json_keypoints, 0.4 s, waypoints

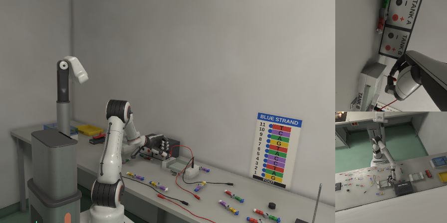R 664 193 90, 54 -72 -44, 80 60 1, 0, tips 25 51 155, 27 78 156, 9 64 89, -14 61 79, -31 59 72. Base. Camera -521 -884 720, 71 68 -21, 70 -71 7
{"arm": {"points": [598.7, 279.0, 142.1, 656.1, 187.2, 89.5, 672.0, 199.3, 89.6], "thumb": [25.3, 51.3, 155.1], "index": [26.5, 78.4, 156.2], "middle": [8.9, 64.3, 88.6], "ring": [-14.4, 61.3, 79.1], "little": [-31.1, 59.2, 71.9]}, "base": [0.0, 0.0, 0.000]}

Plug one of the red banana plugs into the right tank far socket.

{"arm": {"points": [598.3, 281.1, 139.2, 655.6, 189.2, 86.5, 671.5, 201.3, 86.6], "thumb": [26.1, 56.8, 152.6], "index": [27.5, 72.6, 152.8], "middle": [8.9, 64.4, 88.6], "ring": [-14.9, 61.2, 79.2], "little": [-30.1, 58.6, 72.8]}}
